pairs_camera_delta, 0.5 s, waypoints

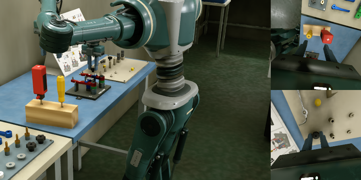R -221 -118 2079, -4 92 38, 93 17 -32, 25. L -310 -135 1470, -4 92 38, -93 -18 32, 56. Base. Camera 734, 4 -92 -39

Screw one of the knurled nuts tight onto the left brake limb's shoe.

R: position x=+1 y=-16 z=-7 grip=-24 | L: position x=+0 y=+0 z=+0 | base forward=+0 left=+0 turn_left=+0.0
